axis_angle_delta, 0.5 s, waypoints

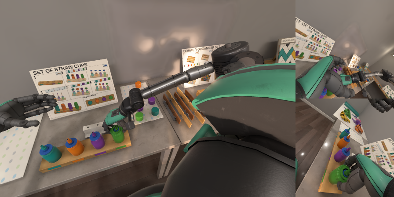R 390 -175 109, 1 -2 -100, 67 74 -1, 51, tips 16 14 124, 21 80 126, 4 80 126, -13 71 122, -28 76 109. L 448 -3 344, -59 -80 -11, -80 59 2, 82, tips 15 2 124, 21 -95 125, 4 -95 125, -12 -95 122, -27 -94 108. Base. Head -44 42. Camera 67 -58 613, 52 -52 -68, -70 -72 1

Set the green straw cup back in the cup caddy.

right position: 0.0 0.0 -0.2; rotation: -0.27 -0.96 -0.04 0.9; gripper: 5.3; thumb: 0.0 -0.2 0.0; index: 0.0 0.2 0.0; middle: 0.0 0.2 0.0; ring: 0.0 0.1 0.0; little: 0.0 0.1 0.0
left position: 0.0 0.0 0.0; gripper: 8.2; thumb: 0.0 0.0 0.0; index: 0.0 0.0 0.0; middle: 0.0 0.0 0.0; ring: 0.0 0.1 0.0; little: -0.1 -0.3 -0.1
base: 0.0 0.0 0.0
head: 0.1 0.0
